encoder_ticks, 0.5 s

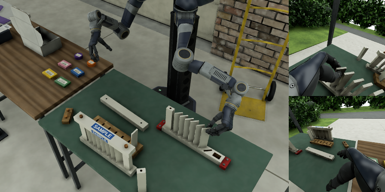R joints 20 32 -28 102 52 -87 22, 482 -21 183, -22 60 -77, 94 34 0, 96, tips 15 -12 123, 21 106 124, 4 106 125, -13 107 122, -28 104 102. L joints 52 76 96 56 -19 -85 -40, 364 725 139, 70 -33 -63, -45 -89 -4, 2, tips 15 -38 124, 24 -55 126, 7 -55 126, -10 -43 56, -22 -42 51. Torso joints 551. Base. Camera 1039 1205 1109, -41 -60 -69, -82 58 -2
2270,2416,1729,3204,2641,1061,2299,96,15,-12,123,21,106,124,4,106,125,-13,107,122,-28,104,102,2637,2907,3139,2690,1828,1077,1588,2,15,-38,124,24,-55,126,7,-55,126,-10,-43,56,-22,-42,51,551,0,0,2048

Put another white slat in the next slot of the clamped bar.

2270,2416,1729,3204,2641,1061,2299,96,15,-12,123,21,106,124,4,106,125,-13,107,122,-28,104,102,2637,2907,3139,2690,1828,1077,1588,8,15,-34,125,24,-58,126,6,-58,126,-10,-43,56,-21,-42,51,551,0,0,2048
